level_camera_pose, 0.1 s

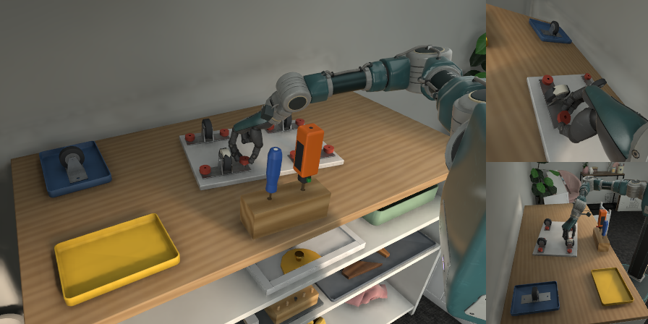R 19 509 825, -4 100 -9, -88 1 47, 22, tips 15 29 124, 24 65 125, 6 67 125, -10 43 56, -22 42 51. Base. Camera 557, 1 54 84, 100 -3 0
R505627456496600491412501547022t500500500i500500500m500500500r500500500l500500500 B500500500

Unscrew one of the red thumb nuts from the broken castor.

R504625459496600491412501547007t501519494i498491497m500490496
